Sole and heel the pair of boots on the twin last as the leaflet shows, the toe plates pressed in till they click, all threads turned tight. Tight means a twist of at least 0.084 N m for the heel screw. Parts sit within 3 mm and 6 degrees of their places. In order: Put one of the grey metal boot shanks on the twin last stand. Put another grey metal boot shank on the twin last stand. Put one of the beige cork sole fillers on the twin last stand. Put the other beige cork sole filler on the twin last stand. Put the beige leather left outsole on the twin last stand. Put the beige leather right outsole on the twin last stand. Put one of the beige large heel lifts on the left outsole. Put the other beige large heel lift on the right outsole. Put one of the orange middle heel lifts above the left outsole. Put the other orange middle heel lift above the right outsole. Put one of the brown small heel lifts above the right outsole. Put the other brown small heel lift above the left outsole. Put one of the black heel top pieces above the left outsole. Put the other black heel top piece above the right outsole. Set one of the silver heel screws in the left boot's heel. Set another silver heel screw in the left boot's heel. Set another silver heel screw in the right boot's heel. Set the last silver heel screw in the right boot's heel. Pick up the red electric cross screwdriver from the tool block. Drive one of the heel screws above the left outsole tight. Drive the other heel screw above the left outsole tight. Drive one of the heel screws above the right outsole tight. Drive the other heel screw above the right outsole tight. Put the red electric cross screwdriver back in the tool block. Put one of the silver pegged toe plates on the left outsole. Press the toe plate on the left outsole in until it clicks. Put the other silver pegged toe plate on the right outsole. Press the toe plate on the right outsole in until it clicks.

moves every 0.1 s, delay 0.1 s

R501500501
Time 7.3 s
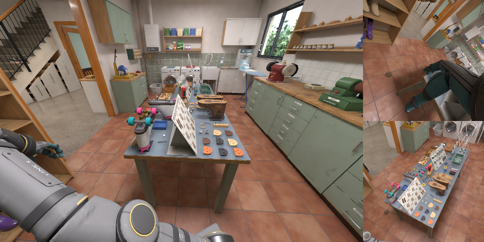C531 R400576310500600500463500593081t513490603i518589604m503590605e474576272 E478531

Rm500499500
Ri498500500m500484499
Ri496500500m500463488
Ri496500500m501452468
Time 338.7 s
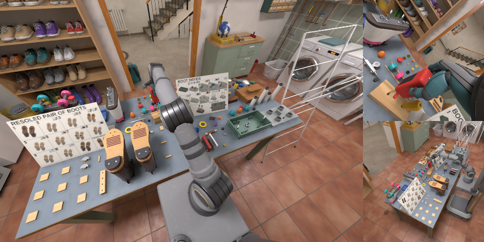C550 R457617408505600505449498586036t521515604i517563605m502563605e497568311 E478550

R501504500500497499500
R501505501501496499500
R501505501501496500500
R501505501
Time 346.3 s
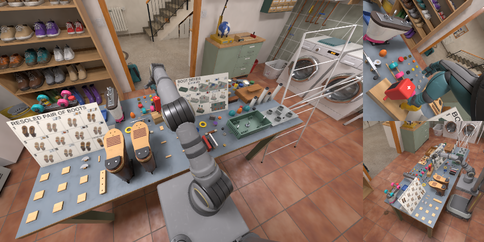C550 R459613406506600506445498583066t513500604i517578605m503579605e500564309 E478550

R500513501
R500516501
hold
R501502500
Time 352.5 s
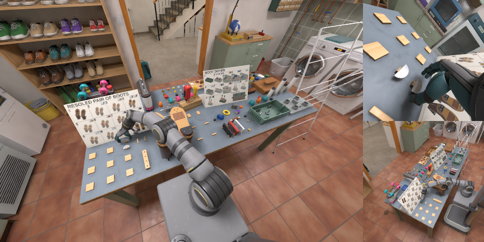C550 R405679359498600499407498464057t513505604i517574605m503574605e484603323 E478550

hold
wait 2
Rt500506500i500495500m500495500
hold
Ri500495500m500495500
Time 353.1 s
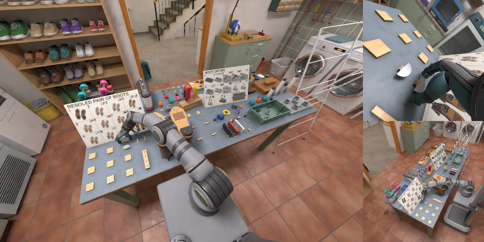C550 R405680358498600499407498464052t513507604i517572605m503572605e484604323 E478550

Rt500505500i500495500m500495500
Rt500504500i500495500m500495500
Rt500504500i500495500m500495500
Rt500500501i500498500m500495500
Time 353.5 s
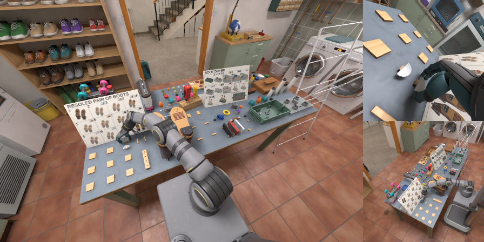C550 R405680358498600499407498464041t513512604i517566605m503566605e484604323 E478550

Rt500499500i500501500m500495500
Rm500495500
Rm500495500
Rm500495500
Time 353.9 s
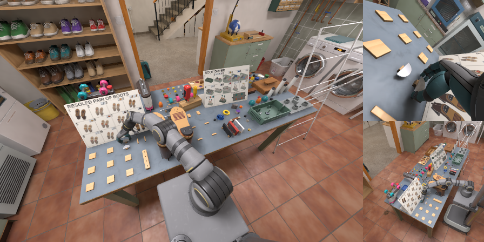C550 R405680359498600499407498464040t513511605i517566605m503561605e484604323 E478550

Rt500505500i500497500m500499500
hold
Rt500506500i500497500m500499499
Ri500497500m501497499
hold
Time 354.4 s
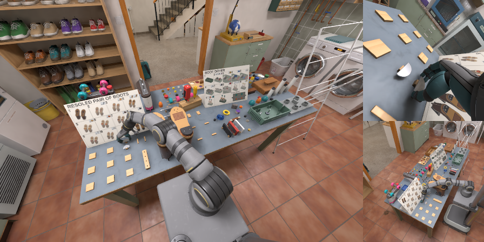C550 R405680359498600499407498464037t513512605i517565605m504560605e484604323 E478550

Rt500505499
Rm500497499
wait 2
R502488501
R505475502
R514459505
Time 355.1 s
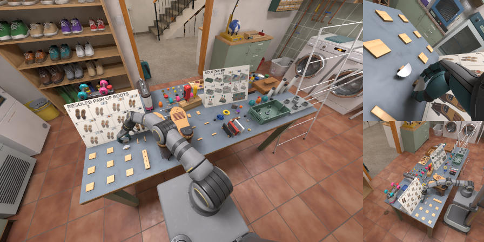C550 R405679359498600499407498464037t513513604i517565606m503560605e485601323 E478550

R525452509e517456499
R533447512e522453498
R538447514t501506499i500496499e524457497
R540447515t501507499i500495499
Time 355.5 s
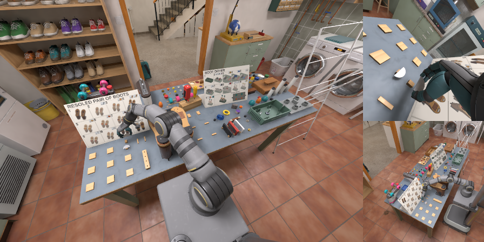C550 R414662362498600499407498464037t513513604i517565606m503559605e492585323 E478550

R541447515m500497499
R540447515
R540448514t500507500
R537453514500499500500
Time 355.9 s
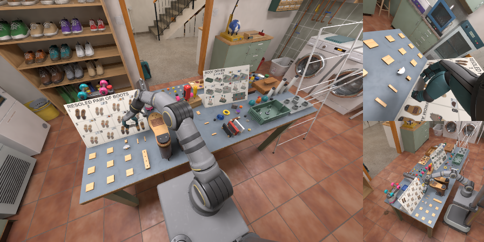C550 R428643367498600499407498465036t513513604i518564605m503559605e501574321 E478550

R536460513
R538472514
R543484516t500505499i500497500m500498500
R548497518
